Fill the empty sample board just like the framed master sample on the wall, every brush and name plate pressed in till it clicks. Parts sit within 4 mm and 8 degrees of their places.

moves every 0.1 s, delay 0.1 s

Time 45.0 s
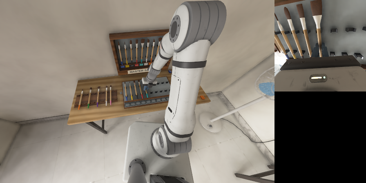C557 R514664361481598497597520516009e531528312

hold
hold
R500503500
R500499500
R500498500
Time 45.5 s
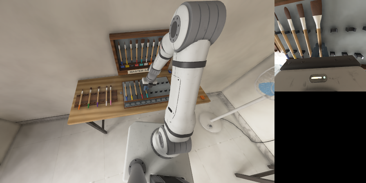C557 R514664360480598497597520516009e531528311

R500498501
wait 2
R500499501
R500500501500500500513
hold
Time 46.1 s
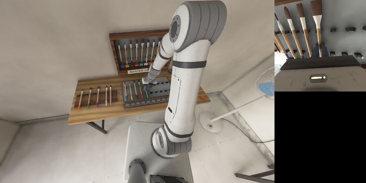C557 R514664360480598497597520516016e531528311

hold
R500500499
hold
hold
